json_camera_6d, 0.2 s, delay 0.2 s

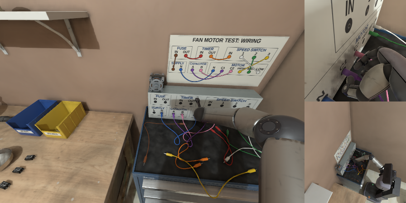R 320 99 714, -4 23 97, 99 11 2, 9, tips 15 24 91, 15 55 92, 5 37 61, -8 34 57. Base. Head 6 38. Camera 1530, 0 -79 -62
{"arm": {"position": [0.320, 0.099, 0.714], "rotation": [0.103, -0.967, 0.232, 0.994, 0.109, 0.016], "gripper": 0.009, "thumb": [0.015, 0.024, 0.091], "index": [0.015, 0.055, 0.092], "middle": [0.005, 0.037, 0.061], "ring": [-0.008, 0.034, 0.057]}, "base": [0.000, 0.000, 0.000], "head": [0.099, 0.661]}

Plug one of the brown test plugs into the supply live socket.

{"arm": {"position": [0.294, 0.101, 0.677], "rotation": [-0.151, -0.961, 0.231, 0.964, -0.090, 0.252], "gripper": 0.008, "thumb": [0.014, 0.024, 0.090], "index": [0.014, 0.055, 0.092], "middle": [0.005, 0.036, 0.063], "ring": [-0.008, 0.034, 0.056]}, "base": [0.000, 0.000, 0.000], "head": [0.098, 0.661]}
